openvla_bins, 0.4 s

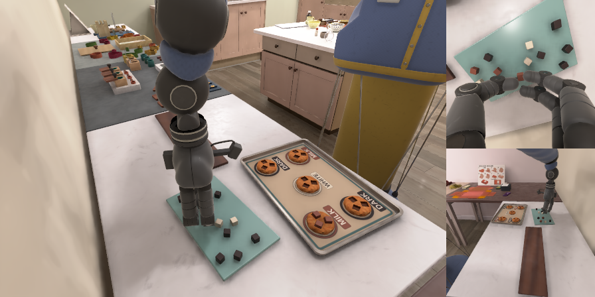R -45 128 507, 5 82 57, 9 57 -82, 3, tips 0 -15 159, 15 14 161, -15 9 159. Camera 1219, -5 -82 -58

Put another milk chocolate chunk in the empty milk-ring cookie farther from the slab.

172 92 154 128 122 126 0 128 128 128 128 128 128 128 128 128
